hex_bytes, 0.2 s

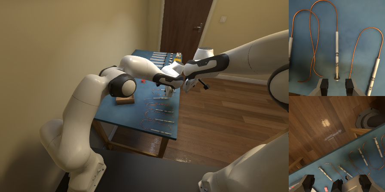R 331 510 613, 0 100 0, -72 0 -70, 80. L 185 638 710, -21 98 0, 3 0 100, 30. Camera 1519, 0 69 72, 100 0 0

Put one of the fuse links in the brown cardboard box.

8008008008008008000007897FF8BB8008008009FE
